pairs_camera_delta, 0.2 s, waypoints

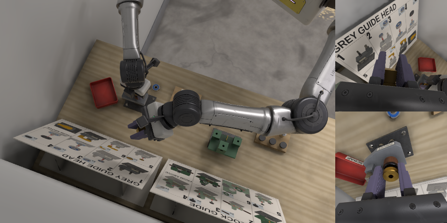R -110 -71 1213, 0 32 95, 85 50 -17, 26. L -89 56 947, -80 37 46, -25 -92 31, 22. Camera 1237, 0 -32 -95

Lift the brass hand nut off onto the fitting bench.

R: position x=+1 y=-3 z=-2 rotation rx=+0.5 ry=-6.1 rz=-19.4 grip=-26 | L: position x=+0 y=-1 z=+1 rotation rx=+0.1 ry=+0.2 rz=+0.4 grip=-21
